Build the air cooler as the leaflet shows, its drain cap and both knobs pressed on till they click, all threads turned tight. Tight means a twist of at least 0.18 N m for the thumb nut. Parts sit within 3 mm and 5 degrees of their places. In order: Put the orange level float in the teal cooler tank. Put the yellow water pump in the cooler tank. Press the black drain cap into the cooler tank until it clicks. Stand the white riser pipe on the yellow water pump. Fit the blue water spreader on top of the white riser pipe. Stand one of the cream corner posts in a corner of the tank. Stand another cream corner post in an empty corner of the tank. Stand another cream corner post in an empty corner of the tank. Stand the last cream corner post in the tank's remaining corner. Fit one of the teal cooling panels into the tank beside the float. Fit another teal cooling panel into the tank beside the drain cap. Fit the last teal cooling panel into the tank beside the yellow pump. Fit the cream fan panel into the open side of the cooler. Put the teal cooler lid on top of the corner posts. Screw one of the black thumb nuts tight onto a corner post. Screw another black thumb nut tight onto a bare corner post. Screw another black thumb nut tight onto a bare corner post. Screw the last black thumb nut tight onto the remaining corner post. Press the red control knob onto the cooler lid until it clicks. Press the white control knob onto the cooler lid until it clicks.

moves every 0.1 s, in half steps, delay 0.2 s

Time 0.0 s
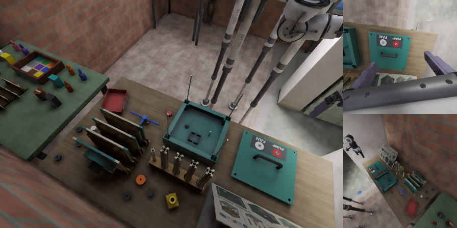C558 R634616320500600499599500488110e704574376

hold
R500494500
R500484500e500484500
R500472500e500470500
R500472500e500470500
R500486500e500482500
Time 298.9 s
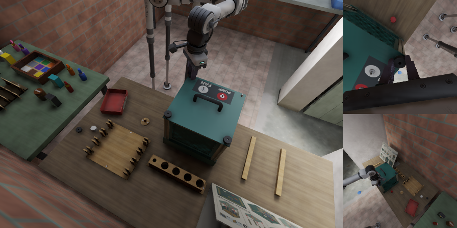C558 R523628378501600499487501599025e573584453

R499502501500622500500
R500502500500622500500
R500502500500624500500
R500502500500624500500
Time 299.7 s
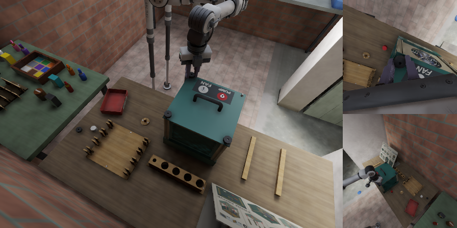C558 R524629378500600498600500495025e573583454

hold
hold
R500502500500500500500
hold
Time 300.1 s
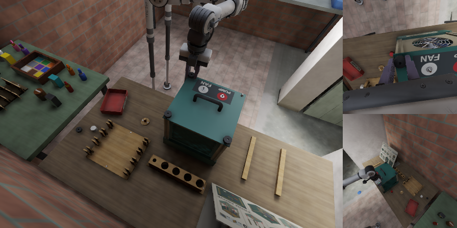C558 R524629378500600498593500463025e573584454

hold
R500502500500498500513
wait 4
R500500500500500500500
R500500500500492500500
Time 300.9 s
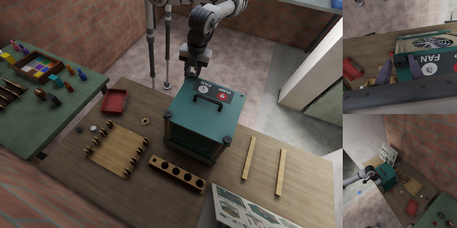C558 R524629378500600499593500463038e573584454

R500498500501452499500
R500498500501408499500
R499500501500384500500
R500500500500378500500
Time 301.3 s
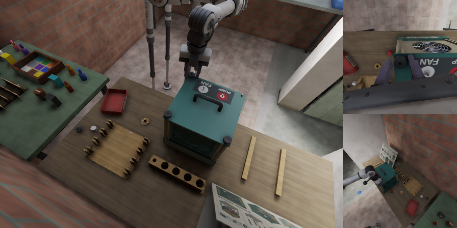C558 R524629378501600499600499495038e573582453

R500500500500378500500
R500500500500378500500
R500500500500378500500
R500500500500378500500
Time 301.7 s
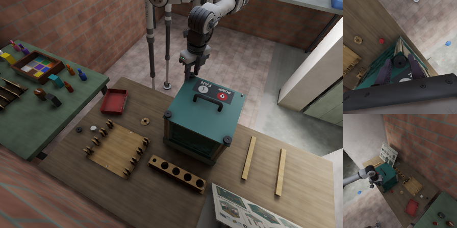C558 R523629378501600499568500574038e573578454

R500500500500378500500
R500500500499378501500
R500500500500378500500
R500500500500378500500
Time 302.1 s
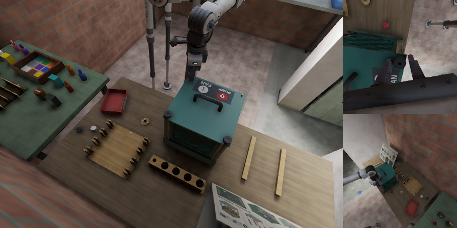C558 R523629378501600499487501599038e572573455

R500500500500378500500
R500500500500378500500
R500498500500378500500
R500500500500378500500
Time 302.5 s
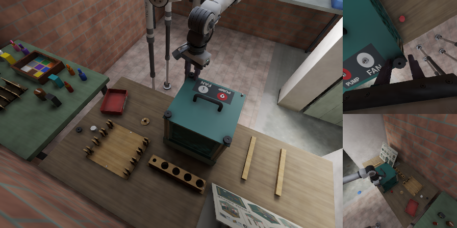C558 R523629378500600500415500553038e571566456

R500500500499378499500e498492504
R500500500500378500500
R500500500500380500500e500500500
R500500500500378500500e503506500
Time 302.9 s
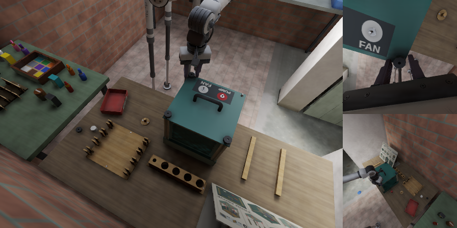C558 R523629378500600499405500469038e570563456

R500500500500378500500
R500500500500378500500e500502500
R500500500500378500500e500502500
R500500500500386500484
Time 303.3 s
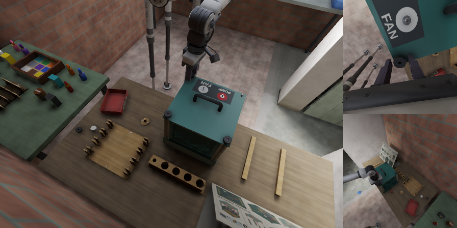C558 R523629378500600499463499407038e570562456

R500500500501426499500
R500500500
R500500500500496500500
hold
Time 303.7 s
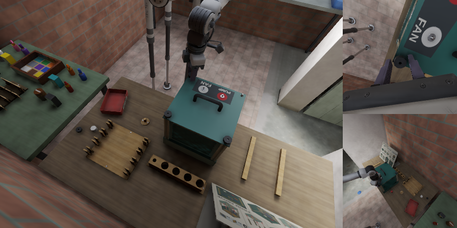C558 R523629378500600500517500401038e569560456

hold
hold
R500500500500500500493
R500500500500500500504
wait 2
R501500501500550500500
R501500501500598500500e513534499
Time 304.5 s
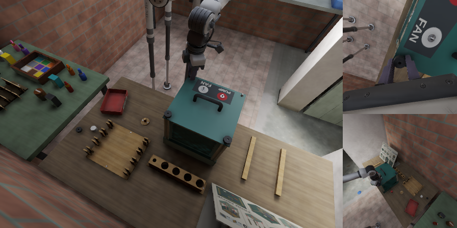C558 R523629378500600500517500402027e569560456

R500500500500620500500
R500500500500622500500
R500498500499624501500
R500498500500624500500
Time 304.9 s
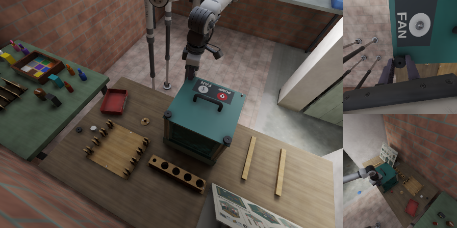C558 R523629378501600500453500412027e571567456

R500498500500624500500
R500498500501622501500
R500498500500622500500
R500498500500624500500
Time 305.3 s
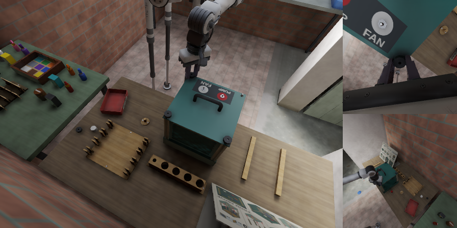C558 R524629378501600499402501481027e572573455

R499498499501624501500
R499498499501624501500
R499498499501624501500
R497498500501624501500
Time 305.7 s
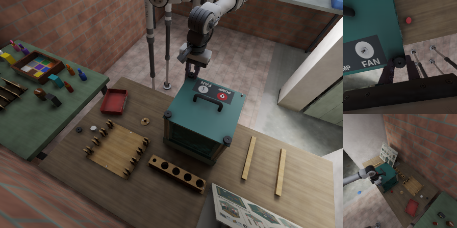C558 R524629378501600500423501564027e573578454

R497498500501622501500
R497498500501622501500
R499498501501624501500
R499498501501624501500
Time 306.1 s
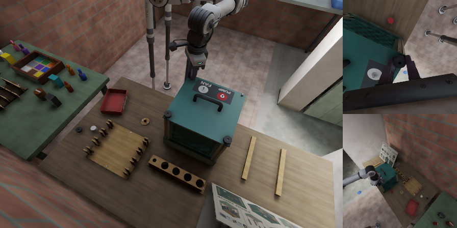C558 R524629378501600499512501599027e573582454

R499498501501624501500e499494499
R499498501501624501500
R499498501500624500500
R499498501500622500500
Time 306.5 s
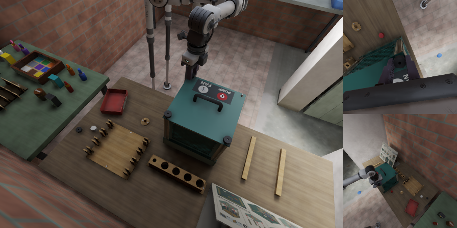C558 R524629378500600499585500553027e573583453

R499498501500622500500
R499498501500616500511
R500498503501576499500
R500498503500530500500
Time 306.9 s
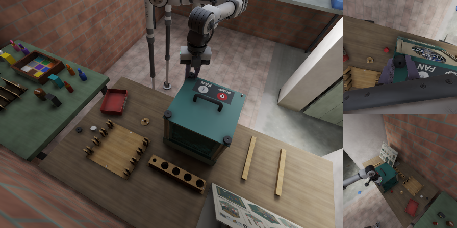C558 R524629378500600499598500480027e573586453

hold
hold
R500500500
hold
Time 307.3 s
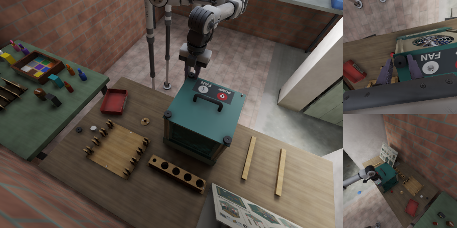C558 R523629378500600499591499458038e573587453

hold
hold
R500500500500452500500
R500500500500402500500
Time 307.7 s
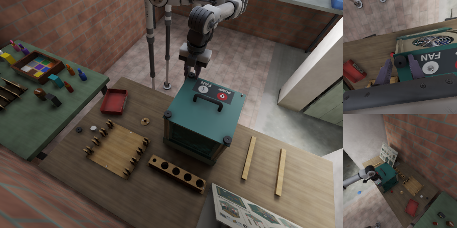C558 R523629378500600499591499458038e573587453

R500500500500378500500
R500500500500378500500
R500500500500378500500
R500500500500378500500
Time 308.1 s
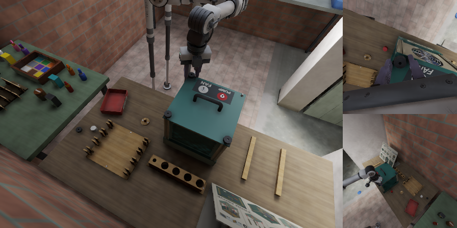C558 R523629378500600499590500543038e573583453

R500500500500376500500
R500500500500376500500
R500500500500378500500
R500500500500378500500
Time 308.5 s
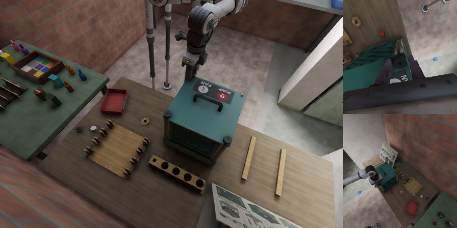C558 R523629378501600499534501594038e573579454

R500500500499376501500
R500500500499376501500
R500500500500378500500
R500500500500378500500
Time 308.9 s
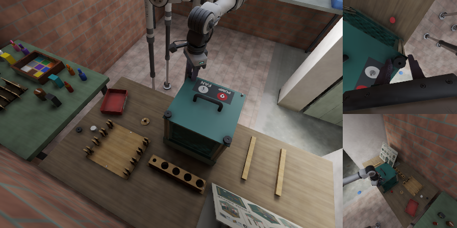C558 R523629378500600499448501586038e572574455

R500500500500378500500
R501500501500376500500
R500500500500376500500
R500500500500378500500
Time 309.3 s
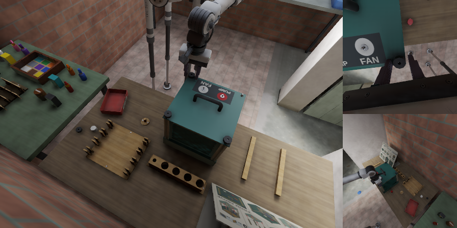C558 R524629378501600499400501503038e571568456

R500500500500378500500
R500498500500376500500e497492503
R500500500500376500500e499498501
R500500500500378500500e501508499
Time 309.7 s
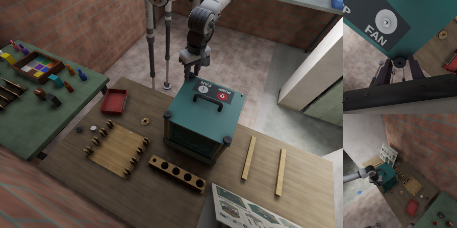C558 R523629378500600500426500433038e570563456

R500500500500378500500e501504499
R500500500500386500484
R500500500500426500500
R500500500500470500500
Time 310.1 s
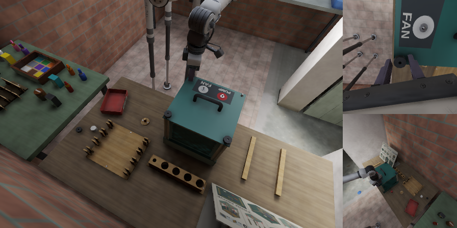C558 R523629378500600499503499400038e570562456

hold
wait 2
R500500500501500499493
hold
R501500501500500500504
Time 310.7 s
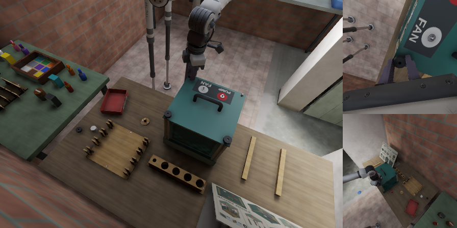C558 R523629378500600499517499401027e569561456

hold
hold
R500500500500550500500e506520497
R500500500500598500500
R500500500500622500500
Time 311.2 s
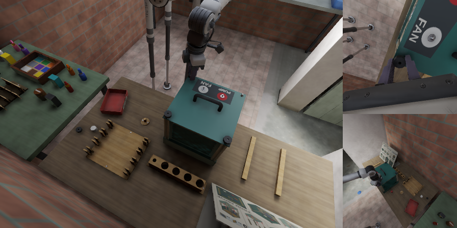C558 R523629378500600499514499401027e570562456

R500500500500622500500
R500500500500622500500
R500500500500624500500
R500500500500624500500
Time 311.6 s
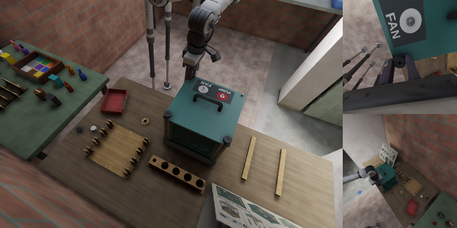C558 R523629378500600499426500432027e571569456

R500500500500624500500
R500500500500622500500
R500498500500622500500
R500498500500624500500e503530494
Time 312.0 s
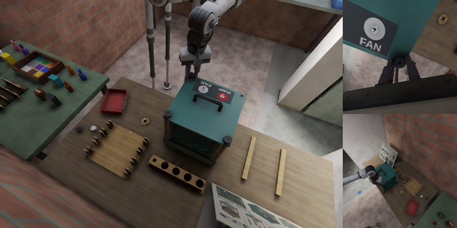C558 R524629378500600499400500504027e572575455

R499498499500624500500
R499498499500624500500
R499498499500622500500
R497498500500622500500
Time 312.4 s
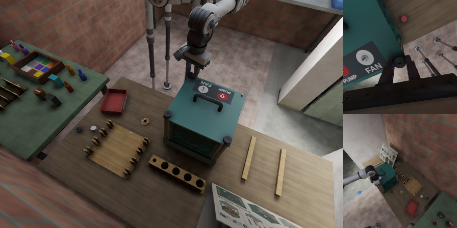C558 R524629378500600499440501580027e573580454

R499498501500624500500
R499498501500624500500
R499498501500624500500e499508496
R499498501500624500500e500486503
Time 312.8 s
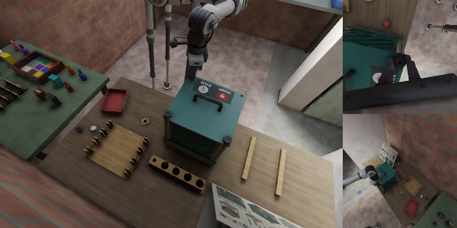C558 R524629378501600499523501597027e573584453

R499498501500624500500
R499498501500622500500
R499498501500622500500
R499498501500624500500
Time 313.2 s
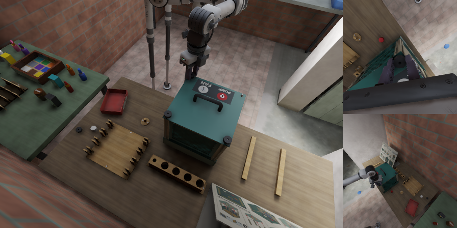C558 R524629378501600499590500543027e573584453

R499498501500616500511
R499498501500574500500
R500498503500530500500
hold
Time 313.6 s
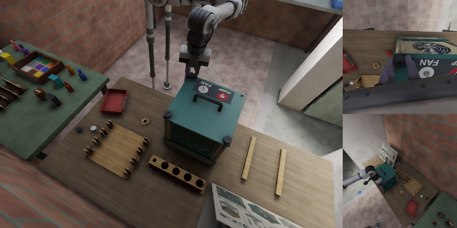C558 R523629378500600499593499463027e573587453

hold
hold
hold
hold
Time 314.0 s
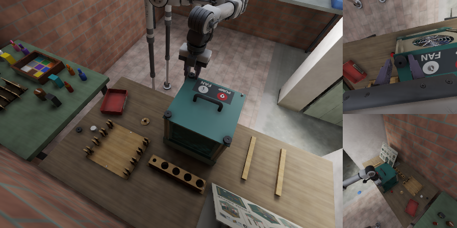C558 R523629378500600499590499457038e573587453

hold
R500500500500450500500
R499502499500402500500
R500502500500380500500
R500500500500378500500
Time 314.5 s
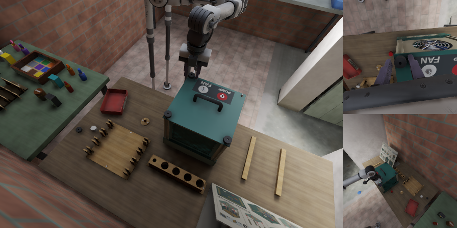C558 R523629378500600499599499490038e573585453

R500500500500376500500
R500500500500376500500
R500500500500378500500
R500500500500378500500
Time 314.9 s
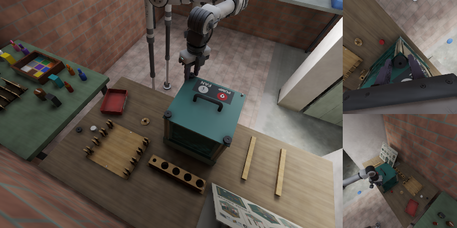C558 R523629378501600499571500570038e573581454

R500500500500378500500
R500500500499376501500
R500498500499376501500
R500498500500378500500
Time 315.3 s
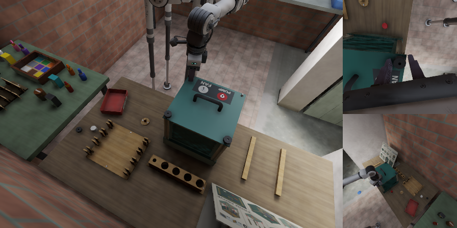C558 R523629378501600499491501600038e573577454

R500500500500378500500
R500500500500376500500
R500500500500376500500
R500500500500378500500
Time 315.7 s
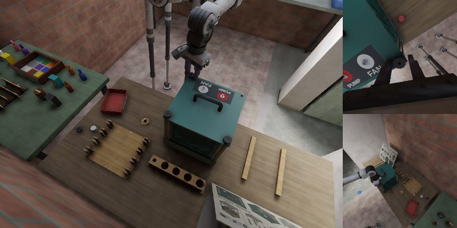C558 R523629378500600499411501546038e572571455

R501500499500378500500
R500500500500376500500
R501500501500376500500
R500500500500378500500e497490503
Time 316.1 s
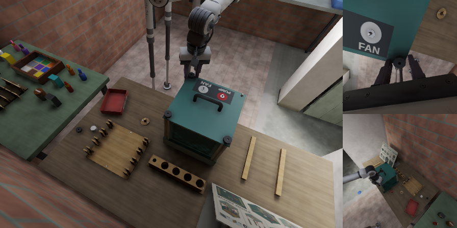C558 R523629378500600500404500471038e570564456

R500500500500378500500e501506499
R500500500500378500500
R500500500500376500500e500500500
R500500500501384499484e501506499
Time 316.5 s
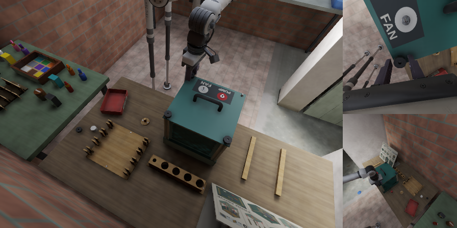C558 R523629378500600499462499408038e569562456

R500500500501426499500
R500500500500470500500
hold
hold
